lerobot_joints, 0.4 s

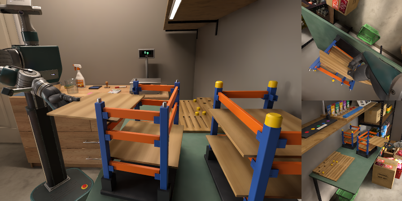R joints 108 48 -123 112 18 -32 -89, 661 -93 220, 89 40 19, 17 8 -98, 0, tips 15 39 124, 23 53 125, 6 54 125, -10 43 56, -22 42 51. Torso joints 741. Base. Camera 1205 -354 400, -60 74 -31, 78 63 -2
{"j1.pos": 108.0, "j2.pos": 48.2, "j3.pos": -123.3, "j4.pos": 111.8, "j5.pos": 17.6, "j6.pos": -31.8, "j7.pos": -88.6, "grip.pos": 0, "thumb_x.pos": 14.9, "thumb_y.pos": 39.2, "thumb_z.pos": 124.3, "index_x.pos": 23.5, "index_y.pos": 53.4, "index_z.pos": 124.8, "middle_x.pos": 6.1, "middle_y.pos": 53.9, "middle_z.pos": 124.6, "ring_x.pos": -10.3, "ring_y.pos": 42.7, "ring_z.pos": 55.5, "little_x.pos": -21.9, "little_y.pos": 41.7, "little_z.pos": 50.7, "t1.pos": 740.6, "forward.pos": 0.0, "left.pos": 0.0, "turn_left.pos": 0.0}

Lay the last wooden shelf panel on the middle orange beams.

{"j1.pos": 106.1, "j2.pos": 38.0, "j3.pos": -122.5, "j4.pos": 97.5, "j5.pos": 22.1, "j6.pos": -26.6, "j7.pos": -89.0, "grip.pos": 0, "thumb_x.pos": 22.4, "thumb_y.pos": 89.0, "thumb_z.pos": 89.1, "index_x.pos": 16.4, "index_y.pos": 26.2, "index_z.pos": 108.2, "middle_x.pos": 4.0, "middle_y.pos": 28.9, "middle_z.pos": 108.5, "ring_x.pos": -10.6, "ring_y.pos": 42.2, "ring_z.pos": 56.0, "little_x.pos": -21.2, "little_y.pos": 40.9, "little_z.pos": 51.6, "t1.pos": 740.2, "forward.pos": 0.2, "left.pos": -0.1, "turn_left.pos": 0.0}
